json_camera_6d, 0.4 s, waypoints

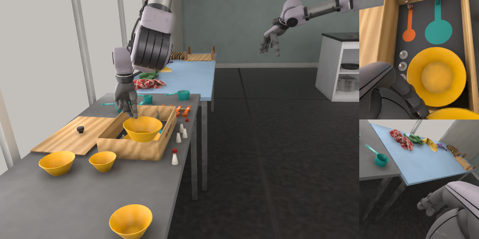R 439 -328 1353, 4 92 39, -38 -34 86, 96, tips 15 -12 123, 26 105 124, 5 106 125, -16 106 122, -40 102 103. L -170 -13 1057, 28 95 -12, 36 -22 -90, 0, tips 16 -40 124, 21 -53 125, 5 -50 125, -12 -41 58, -27 -38 53. Base. Camera 573, -4 -92 -38
{"right": {"position": [0.439, -0.328, 1.353], "rotation": [-0.925, 0.178, -0.336, -0.378, -0.344, 0.859], "gripper": 0.096, "thumb": [0.015, -0.012, 0.123], "index": [0.026, 0.105, 0.124], "middle": [0.005, 0.106, 0.125], "ring": [-0.016, 0.106, 0.122], "little": [-0.040, 0.102, 0.103]}, "left": {"position": [-0.170, -0.013, 1.057], "rotation": [0.888, -0.208, 0.409, 0.365, -0.222, -0.904], "gripper": 0.000, "thumb": [0.016, -0.040, 0.124], "index": [0.021, -0.053, 0.125], "middle": [0.005, -0.050, 0.125], "ring": [-0.012, -0.041, 0.058], "little": [-0.027, -0.038, 0.053]}, "base": [0.000, 0.000, 0.000]}

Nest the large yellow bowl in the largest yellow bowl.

{"right": {"position": [0.439, -0.328, 1.354], "rotation": [-0.925, 0.177, -0.337, -0.379, -0.343, 0.859], "gripper": 0.096, "thumb": [0.015, -0.012, 0.123], "index": [0.026, 0.105, 0.124], "middle": [0.005, 0.106, 0.125], "ring": [-0.016, 0.106, 0.122], "little": [-0.040, 0.102, 0.103]}, "left": {"position": [-0.180, -0.042, 1.153], "rotation": [0.919, -0.181, 0.350, 0.308, -0.226, -0.924], "gripper": 0.000, "thumb": [0.019, -0.068, 0.110], "index": [0.020, -0.037, 0.118], "middle": [0.005, -0.036, 0.116], "ring": [-0.012, -0.042, 0.056], "little": [-0.027, -0.039, 0.051]}, "base": [0.000, 0.000, 0.000]}
